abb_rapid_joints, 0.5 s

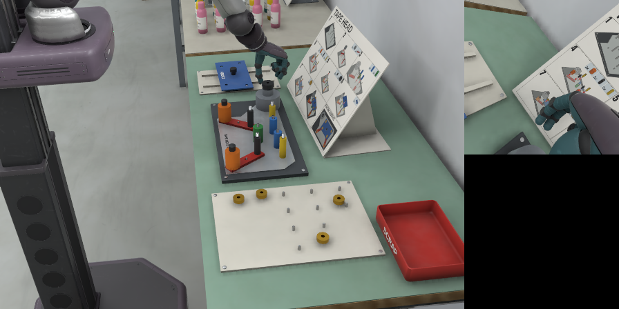R joints -39 71 -15 85 -26 -14 41, 577 291 92, 0 0 -100, 90 44 0, 50, tips 16 14 124, 23 79 125, 7 79 125, -10 41 66, -21 39 60. Torso joints 908. Base. Camera 330 -1174 845, 7 82 -57, 99 -11 -3
MoveAbsJ [-39.1,71.1,-14.7,85.1,-26.4,-13.8,40.7], vmax, fine, tool0;
g_MoveTo 50.2;
Set_thumb [16.2,13.6,124.3];
Set_index [23.3,78.7,125.0];
Set_middle [6.8,79.0,125.1];
Set_ring [-9.8,40.6,65.8];
Set_little [-21.1,38.8,59.7];
Set_torso [907.6];
Set_base [0.0,0.0,0.0];

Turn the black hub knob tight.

MoveAbsJ [-31.6,70.8,-11.9,84.7,-32.3,-14.6,39.7], vmax, fine, tool0;
g_MoveTo 47.7;
Set_thumb [15.1,15.7,124.3];
Set_middle [6.7,79.7,125.1];
Set_ring [-9.8,40.6,65.6];
Set_little [-20.8,38.7,59.8];
Set_base [0.0,-0.1,0.0];
